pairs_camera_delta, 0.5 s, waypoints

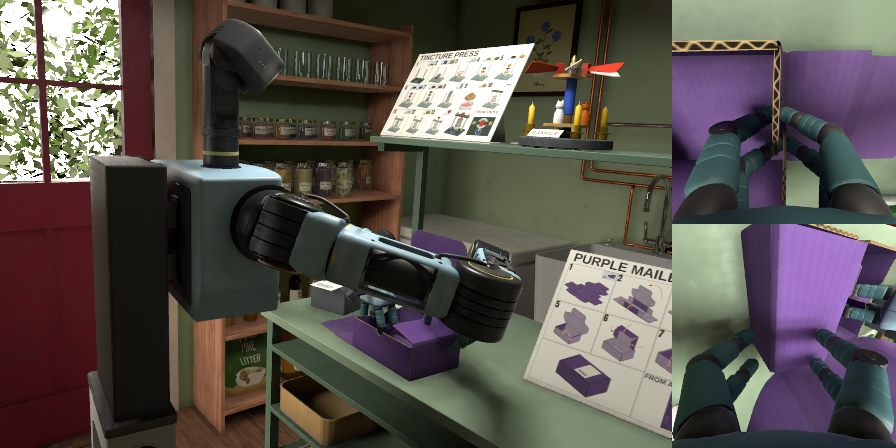R 237 231 1167, -21 73 65, -51 -65 56, 63, tips 19 -38 132, 19 41 131, -19 38 131, -19 -38 131. L 101 266 1322, 0 98 21, -53 -18 83, 0, tips 18 1 130, 19 -12 130, -19 -6 126, -19 7 126. Base. Camera 518, 4 -98 -18

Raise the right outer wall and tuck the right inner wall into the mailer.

R: position x=-2 y=+6 z=+6 rotation rx=-3.7 ry=+1.6 rz=-4.2 grip=-4 thumb thumb_x=-1 thumb_y=+2 thumb_z=+0 index index_x=+0 index_y=-5 index_z=+0 middle middle_x=+0 middle_y=-3 middle_z=+0 ring ring_x=+0 ring_y=+2 ring_z=+0 | L: position x=-1 y=+8 z=+3 rotation rx=+0.1 ry=+0.1 rz=+0.6 thumb thumb_x=+1 thumb_y=-13 thumb_z=-7 index index_x=+0 index_y=+16 index_z=-7 middle middle_x=+0 middle_y=+12 middle_z=-6 ring ring_x=+0 ring_y=-12 ring_z=-6 | base forward=+0 left=+0 turn_left=+0.0
